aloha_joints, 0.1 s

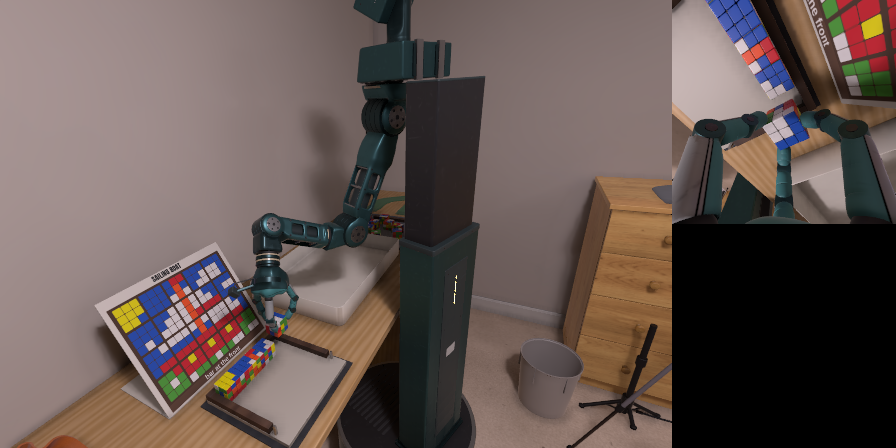R joints -81 18 96 33 -91 129, 87 433 890, 0 -1 -100, 76 -65 1, 45, tips 0 -31 152, 26 15 152, -26 15 152. Torso joints 723. Base. Camera -584 768 1443, 71 -60 -38, -66 -75 -7
[-1.414, 0.321, 1.680, 0.582, -1.594, 2.257, 0.30, 0.000, -0.031, 0.152, 0.026, 0.015, 0.152, -0.026, 0.015, 0.152, 0.723, 0.000, 0.000, 0.000]

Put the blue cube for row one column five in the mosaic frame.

[-1.415, 0.320, 1.668, 0.585, -1.579, 2.249, 0.20, 0.000, -0.020, 0.148, 0.014, 0.006, 0.148, -0.013, 0.003, 0.146, 0.723, 0.000, 0.000, 0.000]
